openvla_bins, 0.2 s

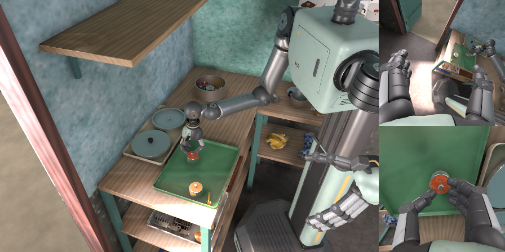R 14 108 1327, -1 75 66, -94 -23 25, 22, tips 0 -20 145, 23 19 146, 0 19 146, -23 19 146. L 268 132 599, -69 32 65, 13 -83 54, 126, tips 0 76 145, 23 -74 147, 0 -74 147, -23 -74 147. Base. Camera 1026, -4 -76 -65

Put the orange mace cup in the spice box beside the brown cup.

129 134 134 128 127 127 37 128 131 128 128 126 128 128 126 128 128 126 128 128 128 128 128 128 128 255 128 128 128 128 128 128 128 128 128 128 128 128 128 128 128
